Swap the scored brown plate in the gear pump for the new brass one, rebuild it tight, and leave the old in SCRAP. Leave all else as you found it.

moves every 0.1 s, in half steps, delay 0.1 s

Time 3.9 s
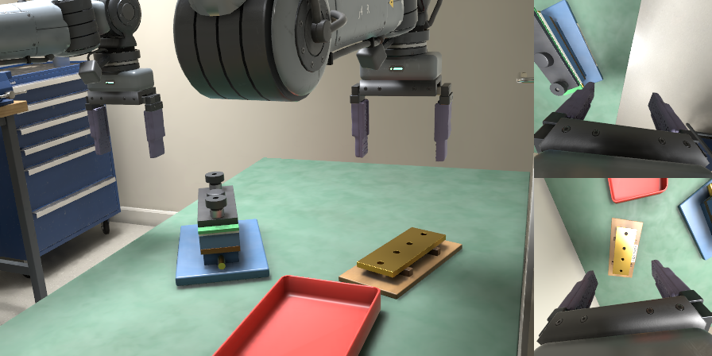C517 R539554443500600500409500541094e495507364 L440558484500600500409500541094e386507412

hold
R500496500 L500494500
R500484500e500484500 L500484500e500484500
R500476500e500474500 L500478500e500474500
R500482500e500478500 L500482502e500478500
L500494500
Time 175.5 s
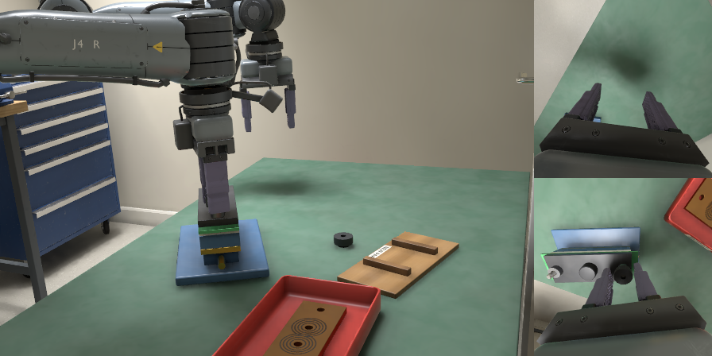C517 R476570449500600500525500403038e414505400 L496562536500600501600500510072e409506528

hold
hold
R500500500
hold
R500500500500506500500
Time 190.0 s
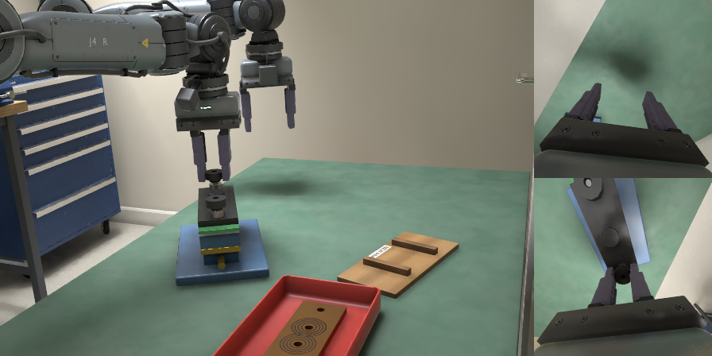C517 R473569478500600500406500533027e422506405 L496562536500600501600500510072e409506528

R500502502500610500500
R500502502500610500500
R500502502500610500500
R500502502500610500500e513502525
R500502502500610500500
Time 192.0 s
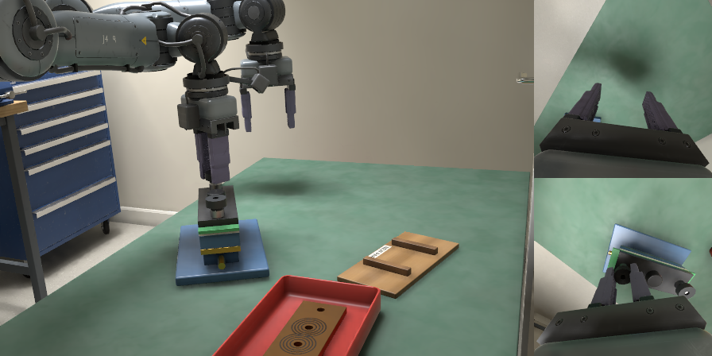C517 R474569478500600500553500415027e427506414 L496562536500600501600500510072e409506528

hold
R498502500500500500511
hold
hold
hold
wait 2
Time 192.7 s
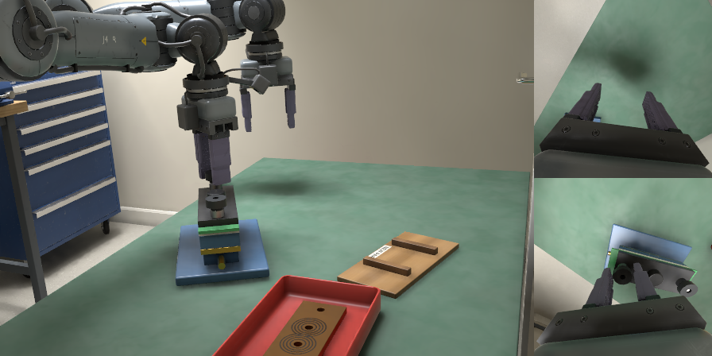C517 R473569478500600500552500415038e426506415 L496562536500600501600500510072e409506528

R502500502500476500500
R500500500500434500500
R500500498500406500500
R500500498500400500500
R500498502502398500500
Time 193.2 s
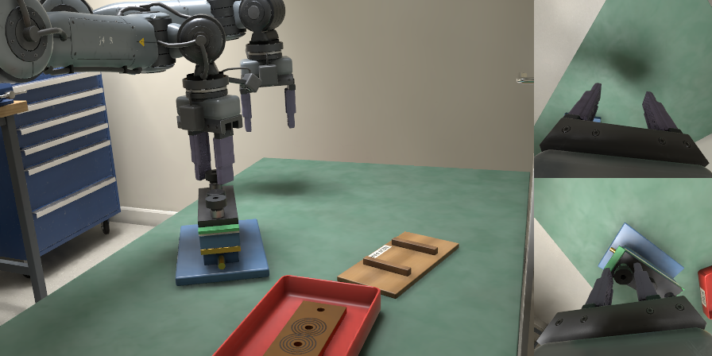C517 R473569478500600500592500461038e425506410 L496562536500600501600500510072e409506528

R500500500502398500500
R500500500500398500500
R500500500500398500500
R502500500500398500500
R500500500500398500500
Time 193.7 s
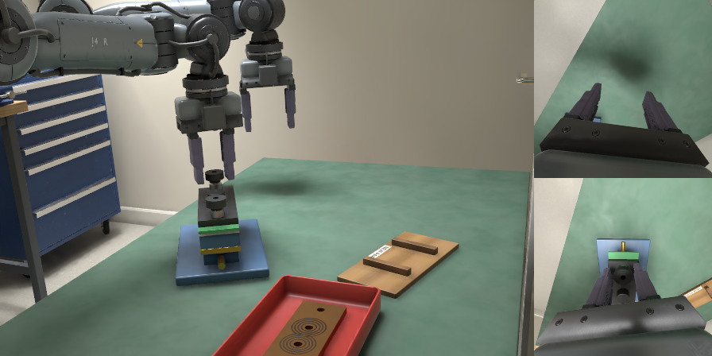C517 R474569478500600500588500547038e423506406 L496562536500600501600500510072e409506528

R498500500500400500500
R498500500502398500500
R500500500500398502500
R500500500500398500500
R502500502500398500500
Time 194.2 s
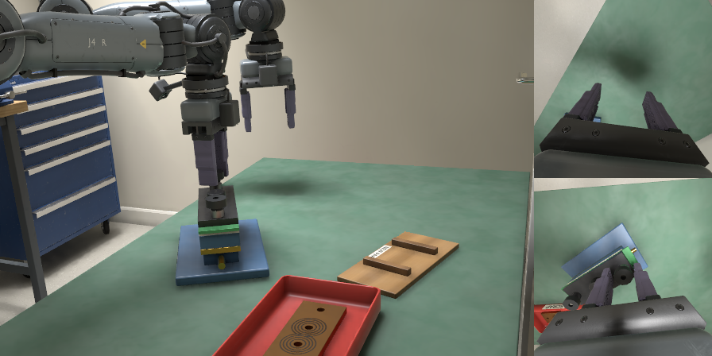C517 R473569479500600500500500600038e421506405 L496562536500600501600500510072e409506528

R500500500500400500500
R500500500500400500500
R500500500500398500500
R500500500500398502500
R500500500500398502500
